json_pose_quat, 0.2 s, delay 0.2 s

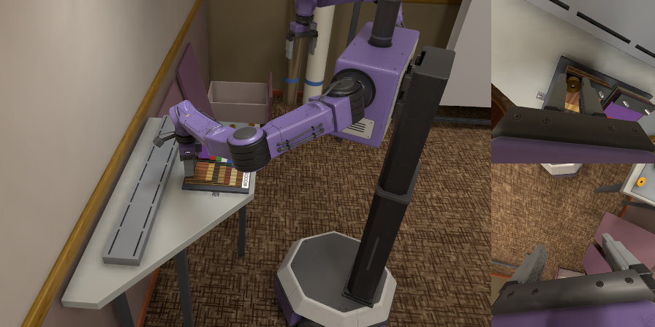R 383 -291 257, 0 0 -100, 62 79 0, 94. L 512 339 63, 0 0 -100, 59 -81 0, 25. Base. Camera -114 1199 935, 34 -70 -63, -89 -45 2
{"right": {"position": [0.383, -0.291, 0.257], "rotation": [0.000, 0.326, 0.945, 0.002], "gripper": 0.094}, "left": {"position": [0.512, 0.339, 0.063], "rotation": [0.000, 0.951, 0.308, -0.001], "gripper": 0.025}, "base": [0.000, 0.000, 0.000]}

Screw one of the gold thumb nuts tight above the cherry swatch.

{"right": {"position": [0.383, -0.292, 0.257]}, "left": {"position": [0.511, 0.339, 0.063], "rotation": [0.000, 0.979, -0.206, -0.001], "gripper": 0.014}}
